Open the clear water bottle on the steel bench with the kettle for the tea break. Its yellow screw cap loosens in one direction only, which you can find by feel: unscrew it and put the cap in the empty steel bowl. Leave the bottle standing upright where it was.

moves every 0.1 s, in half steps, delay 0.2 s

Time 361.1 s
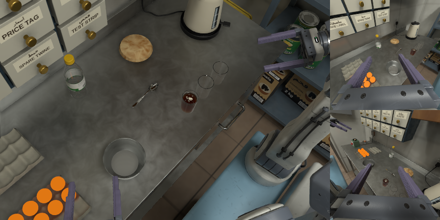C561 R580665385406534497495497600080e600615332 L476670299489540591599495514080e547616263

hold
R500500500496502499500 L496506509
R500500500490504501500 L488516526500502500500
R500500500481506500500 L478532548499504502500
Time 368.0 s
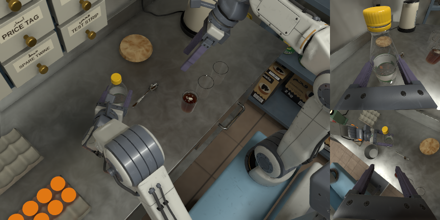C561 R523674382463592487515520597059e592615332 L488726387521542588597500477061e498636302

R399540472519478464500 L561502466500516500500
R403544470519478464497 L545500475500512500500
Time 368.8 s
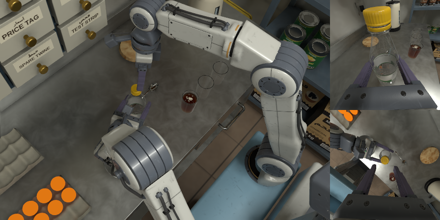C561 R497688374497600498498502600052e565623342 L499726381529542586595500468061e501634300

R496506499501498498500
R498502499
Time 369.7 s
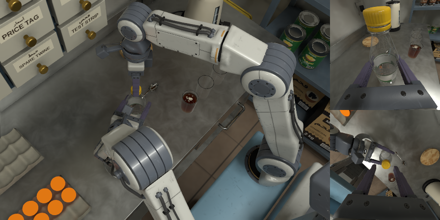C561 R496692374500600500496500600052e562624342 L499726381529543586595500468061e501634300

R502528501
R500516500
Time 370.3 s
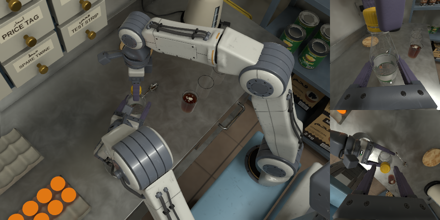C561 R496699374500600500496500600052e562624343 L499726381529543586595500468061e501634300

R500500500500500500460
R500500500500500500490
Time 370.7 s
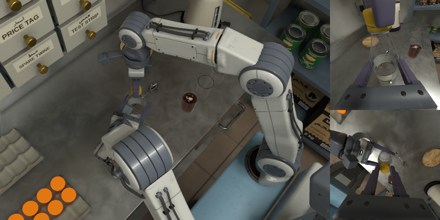C561 R496699374500600500496500600030e562624343 L499726381529542586595500468061e501634300

hold
hold
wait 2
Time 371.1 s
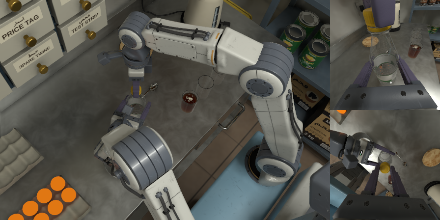C561 R496699374500600500496500600030e562624343 L499726381529542586595500468061e501634300

R500500500500474500500
R500500500500450500500
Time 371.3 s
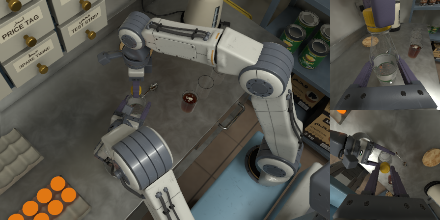C561 R496699374500600500496500600030e562624343 L499726381529542586595500468061e501634300

R500500500500450500500
hold
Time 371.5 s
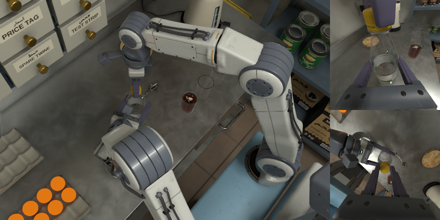C561 R496699374500600500486500599030e562624343 L499726381528543586595500469061e501634300

R500500500 L500498500500504500500
hold
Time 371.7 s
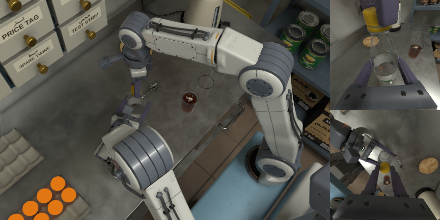C561 R496699374500600500474500597030e562624343 L499726381529543586595500469061e501634300

hold
hold
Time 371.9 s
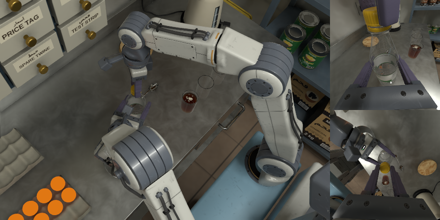C561 R496699374500600500473500596030e562624343 L499726381529543586595500468061e501634300

R500500500500468500500
R500500500500436500500
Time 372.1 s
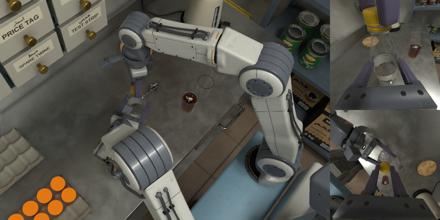C561 R496699374500600500472500596030e562624343 L499726381529543586595500468061e501634300

R500500500500402500500
R500500500500382500500 L501500498
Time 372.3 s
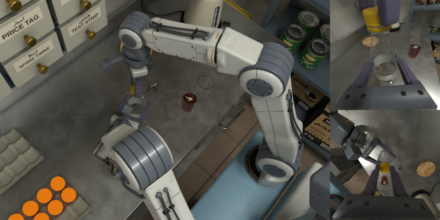C561 R496698374500600500460500592030e562624343 L499726381529543586595500468061e501634300

R500500500500370500500
R500500500500364500500
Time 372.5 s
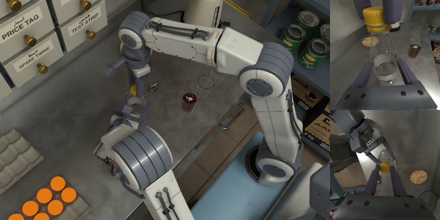C561 R496698374500600500427500569030e562624343 L499726381530543585594500467061e501634300

R502500501500362500500
R502498501502362501500
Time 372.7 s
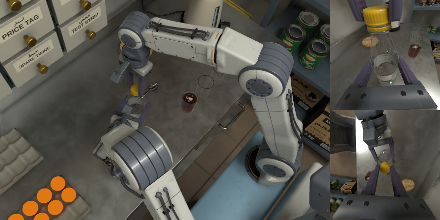C561 R496698374500600500407500537030e561624343 L499726381530543585594500467061e501634300

R500498500502362501500
R500498500502362501500
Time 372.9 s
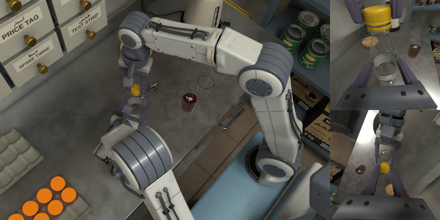C561 R496698374500600500400500508030e561624343 L499726381530543585594500467061e501634300

R500498500500362500500
R500500500500362500500
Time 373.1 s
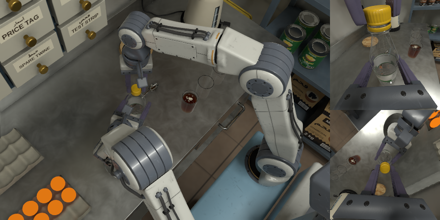C561 R496698374500600500408500461030e562624343 L499726381530543585594500467061e501634300

R500500500499362502500
R500500500499362502500
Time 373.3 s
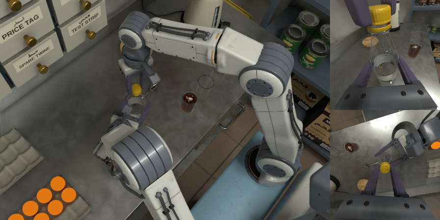C561 R496698374500600500423500437030e562624343 L499726381530543585594500467061e501634300

R500498500499362502500
R500498500502362501500
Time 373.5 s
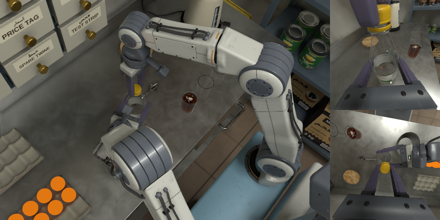C561 R496698374500600500452500412030e562624343 L499726381530543585594500467061e501634300

R500498500502362501500
R500498500500362500500
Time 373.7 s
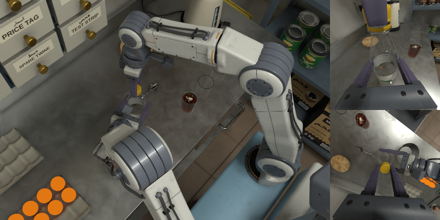C561 R496698374500600500489500401030e562624343 L499726381530543585594500467061e501634300

R500498500500362500500
R500496500500364500500
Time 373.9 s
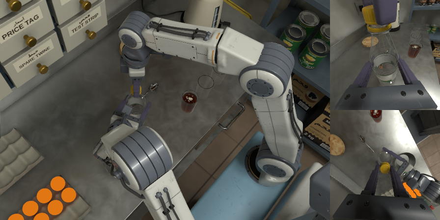C561 R496698374500600500536500407030e562624343 L499726381530543585594500467061e501634300

R500496500499364502500
R500496500499362502500
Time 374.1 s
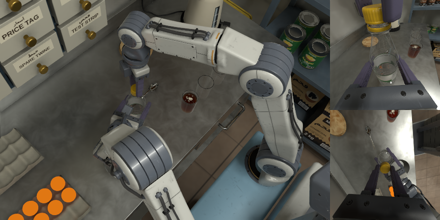C561 R496698374500600500561500421030e562624343 L499726381530543585594500467061e501634300

R500496500500362500500
R500496500500364500500
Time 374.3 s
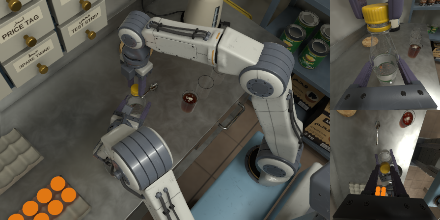C561 R496698374500600500586500450030e562624343 L499726381530543585594500467061e501634300

R500496500500380500500
R500496500500400500500
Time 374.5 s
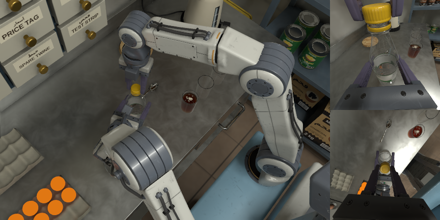C561 R496698374500600500600500495030e562624343 L499726381530543585594500467061e501634300

R500496500500434500500
hold
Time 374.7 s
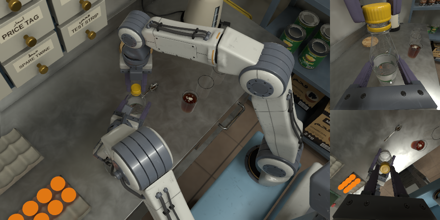C561 R496697374500600500598500522030e562624343 L499726381530543585594500467061e501634300

hold
hold
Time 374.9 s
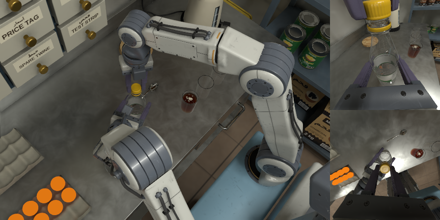C561 R496697374500600500595500530030e562624343 L499726381530543585594500467061e501634300

hold
hold
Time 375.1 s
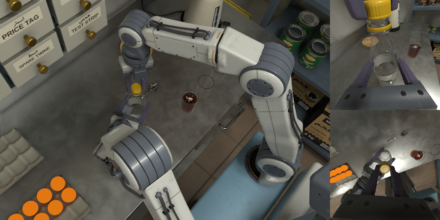C561 R496697374500600500595500531030e562624343 L499726381530543585594500467061e501634300

R500486500
R504468498500498500500 L499498502500498500500
R516448487501494503500 L491498506500496500500
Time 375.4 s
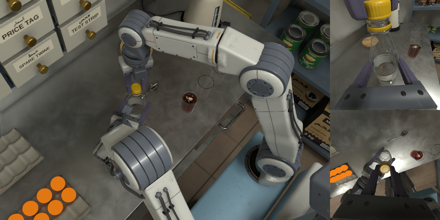C561 R496697374500600500595500531030e562624343 L499726381530543585594500467061e501634300

R531442470502486504500 L481498511500494500500
R545464441505476508500 L461500523500488500500
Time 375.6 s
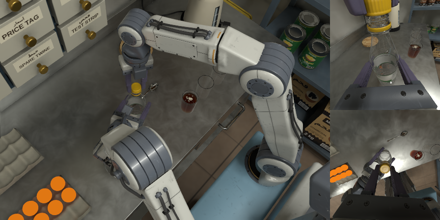C561 R497693374500600500595500532030e563623342 L498726381529543586595500468061e501634300

R552498420506466509500 L442498534500484500500
R541546412508460510500 L422496547500478500500
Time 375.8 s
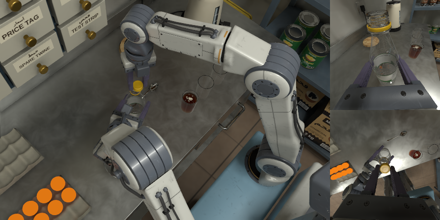C561 R499690372498600501593501536030e568621339 L497726382528542586595500469061e500634300

R521584416508458510500 L406494556500476500500
R499612428508458510500 L396494561500474500500
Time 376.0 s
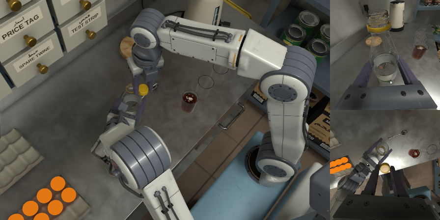C561 R503690365495600503589503545030e575618335 L492726385524543587596500474061e499635301

R484624437508460510500 L393496562500476500500
R472628444507460512500 L391496560500478500500
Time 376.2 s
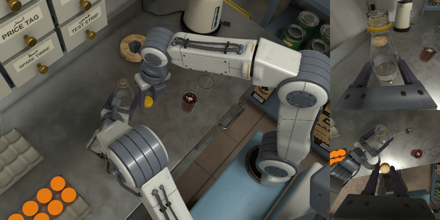C561 R505697358492600504583504555030e577617332 L484726390518543589598500480061e498637302

R465630448507462512500 L391500560500480500500
R460630452507462512500 L391504560500484500500
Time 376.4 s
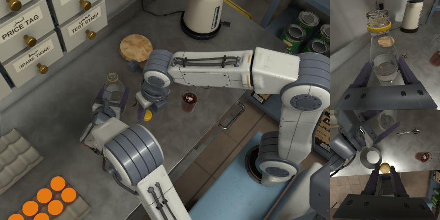C561 R502710352488599506575505566030e575618332 L473725396511543590599499488061e495640304

R456630454505464510500 L394510560499486502500
R452630457505464510500 L396518561501490503500
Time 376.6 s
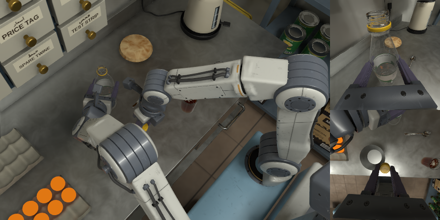C561 R500718349486599506569505572030e570619332 L467725400508543590600499492061e492644306

R451628458505468510500 L401524557502492501500
R455622466505476508500 L412532550502494501500
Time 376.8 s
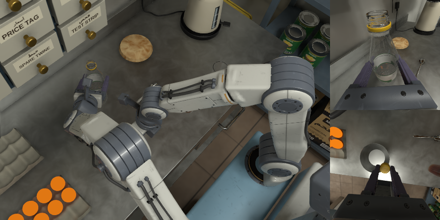C561 R495731344482598506559506581030e563622332 L456727406504543590600500496061e489649308

R461614472 L429538540
R472596481 L454538527
